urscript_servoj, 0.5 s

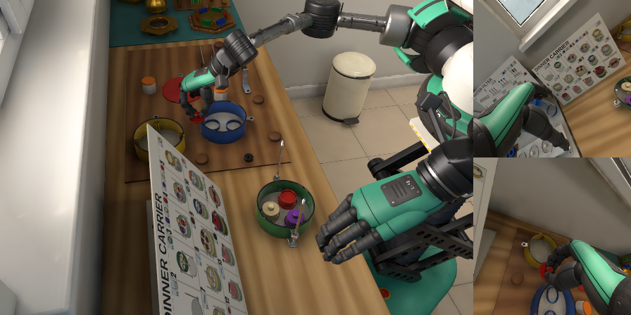R joints 101 27 -81 70 54 -82 65, 698 -157 155, 1 2 -100, 92 -39 0, 7, tips 16 35 124, 24 57 125, 6 57 125, -10 43 56, -22 41 51. L joints 95 69 -45 106 78 -98 30, 505 334 315, 0 0 -100, -100 0 0, 96, tips 15 12 123, 21 -106 124, 4 -106 125, -13 -107 122, -28 -104 102. Torso joints 200. Base. Camera 751 587 802, -14 -66 -74, -98 19 2
servoj([1.7576, 0.4762, -1.4123, 1.2153, 0.9394, -1.4292, 1.1420]) # right
rq_move(235) # right
set_thumb([0.016, 0.035, 0.124]) # right
set_index([0.024, 0.057, 0.125]) # right
set_middle([0.006, 0.057, 0.125]) # right
set_ring([-0.010, 0.043, 0.056]) # right
set_little([-0.022, 0.041, 0.051]) # right
servoj([1.6502, 1.2095, -0.7874, 1.8467, 1.3556, -1.7034, 0.5244]) # left
rq_move(0) # left
set_thumb([0.015, 0.012, 0.123]) # left
set_index([0.021, -0.106, 0.124]) # left
set_middle([0.004, -0.106, 0.125]) # left
set_ring([-0.013, -0.107, 0.122]) # left
set_little([-0.028, -0.104, 0.102]) # left
set_torso([0.200])
set_base([0.000, 0.000, 0.0000])

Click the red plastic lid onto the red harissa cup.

servoj([1.8055, 0.3386, -1.3839, 1.3988, 0.9332, -1.7431, 1.4818]) # right
rq_move(255) # right
set_thumb([0.017, 0.047, 0.120]) # right
set_index([0.023, 0.051, 0.123]) # right
set_middle([0.006, 0.052, 0.122]) # right
set_ring([-0.010, 0.044, 0.055]) # right
set_little([-0.021, 0.041, 0.051]) # right
set_base([0.000, 0.000, -0.0002])
